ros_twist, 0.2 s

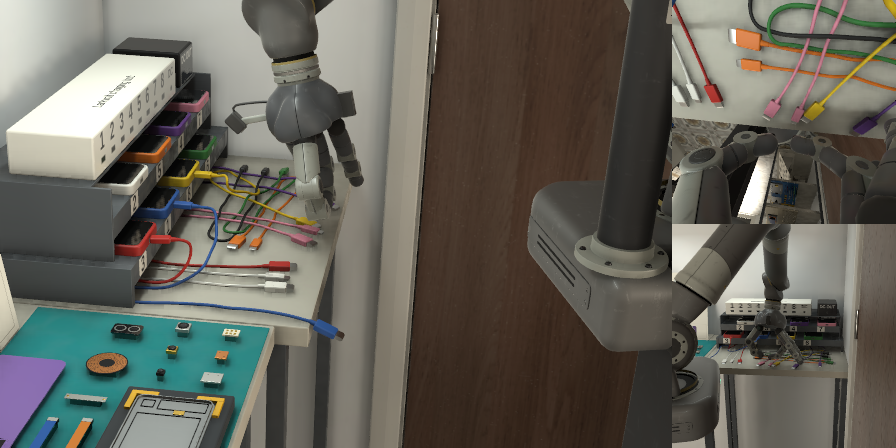R 318 389 887, -18 -20 -96, 95 -30 -12, 14, tips 0 -20 158, 30 124 156, 0 18 160, -30 125 157. Base. Camera -944 607 1415, 90 -17 -39, -17 -99 4

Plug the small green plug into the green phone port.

twist: {linear: {x: 0.093, y: 0.005, z: 0.046}, angular: {x: 0.00, y: 0.00, z: 0.00}}
gripper: {position: 0.015}
thumb: {thumb_x: 0.000, thumb_y: 0.000, thumb_z: 0.000}
index: {index_x: 0.000, index_y: 0.001, index_z: 0.006}
middle: {middle_x: 0.000, middle_y: 0.000, middle_z: 0.000}
ring: {ring_x: 0.000, ring_y: 0.000, ring_z: 0.000}
cmd_vel: {linear: {x: 0.000, y: 0.000}, angular: {z: 0.00}}
